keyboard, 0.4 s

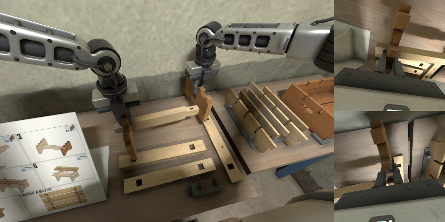R 126 388 442, 0 100 -1, 95 0 30, 18. L -131 366 268, 1 100 -4, 96 0 28, 18. Base. Head -12 50. Camera 534, 0 77 64, 100 0 0

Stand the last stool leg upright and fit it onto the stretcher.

R> x18 L> a9 f9 w61 k1 q2 x18
